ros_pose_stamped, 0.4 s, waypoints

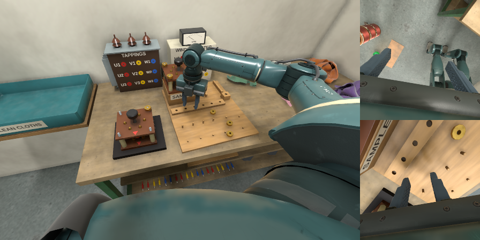R 489 -316 88, 0 0 -100, -78 -62 0, 41. L 332 365 313, 0 0 -100, 0 -100 0, 110. Base. Head -30 48. Camera 98 -39 513, 58 -34 -74, -50 -87 0
right_pose: {position: {x: 0.4889, y: -0.3158, z: 0.0885}, orientation: {x: -0.901, y: 0.434, z: 0.001, w: 0.000}}
right_gripper: {position: 0.0406}
left_pose: {position: {x: 0.3320, y: 0.3654, z: 0.3127}, orientation: {x: 1.000, y: 0.001, z: 0.001, w: 0.000}}
left_gripper: {position: 0.1100}
base: {forward: 0.0000, left: 0.0000, turn_left: 0.000}
head: {pan: -0.522, tilt: 0.832}

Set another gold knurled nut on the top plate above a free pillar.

right_pose: {position: {x: 0.4642, y: -0.3889, z: 0.0660}, orientation: {x: -0.981, y: 0.196, z: 0.001, w: -0.003}}
base: {forward: -0.0001, left: -0.0001, turn_left: 0.000}
